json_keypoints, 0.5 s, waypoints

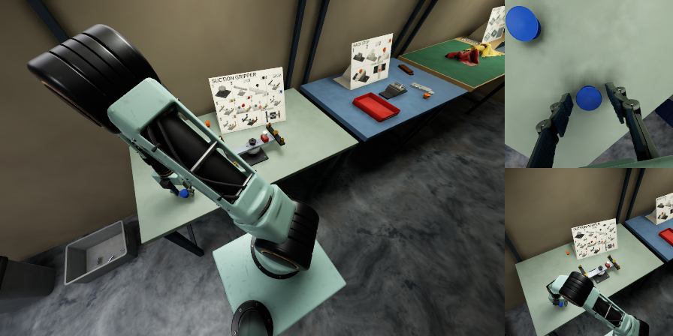R 429 220 38, 0 0 -100, -54 -84 0, 60. Base. Head -27 55. Camera -16 102 719, 51 -26 -82, -46 -89 0
{"arm": {"points": [429.3, 220.0, 157.7, 450.8, 253.2, 37.5, 407.3, 186.2, 37.8]}, "base": [0.0, 0.0, 0.000], "head": [-0.474, 0.960]}

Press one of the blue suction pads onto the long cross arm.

{"arm": {"points": [429.0, 219.8, 156.7, 440.0, 236.7, 36.6, 417.7, 202.3, 36.7]}, "base": [0.2, 0.2, 0.000], "head": [-0.473, 0.960]}
